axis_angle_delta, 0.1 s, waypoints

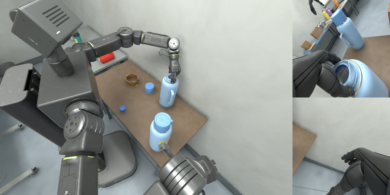R 358 -442 400, 0 0 -100, 100 0 0, 81, tips 13 -10 103, 18 89 104, 3 90 105, -11 90 102, -24 88 86. L 578 68 284, 0 0 -100, 26 97 0, 63, tips 14 -4 105, 20 -78 105, 6 -79 105, -8 -36 47, -18 -35 43. Base. Camera 186 -461 872, 24 58 -78, 93 -38 0

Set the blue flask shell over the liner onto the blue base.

right position: 0.0 0.0 0.0
left position: 0.0 0.0 0.0; rotation: 0.05 -0.08 1.00 0.6; gripper: 5.0; thumb: 0.0 0.1 0.0; index: 0.0 -0.1 0.0; middle: 0.0 -0.1 0.0; ring: 0.0 0.0 0.0; little: 0.1 0.1 0.1
base: 0.0 0.0 0.0
